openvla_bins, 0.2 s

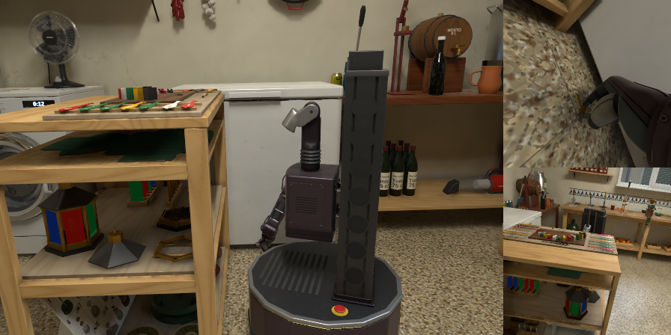R 75 432 1829, 24 91 34, -44 -21 87, 4, tips 13 28 104, 14 51 104, 6 37 55, -9 35 49, -18 34 45. Base. Camera 944, -2 -96 -27

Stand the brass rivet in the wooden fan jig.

128 127 128 115 121 151 0 128 128 128 128 128 128 128 128 128 128 128 128 128 128 128 128 128 128
